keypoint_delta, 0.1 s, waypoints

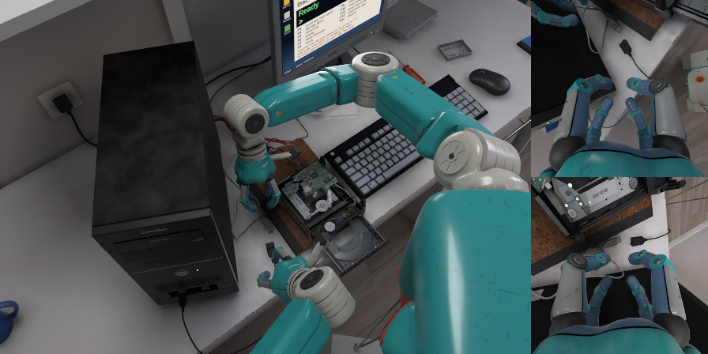R -68 833 470, 5 95 -32, -57 -23 -79, 38, tips 0 -26 123, 26 0 123, 0 25 123, -26 0 123. L -29 812 295, -35 80 48, 92 20 33, 31, tips 0 23 123, 22 0 123, 0 -22 123, -22 0 123. Camera 937, -6 84 53, 100 7 0

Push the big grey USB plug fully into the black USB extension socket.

R494527482500501498494496493t500500500i500500500m500500500r500500500 L499526506509493513498483525t500501500i501500500m500499500r499500500
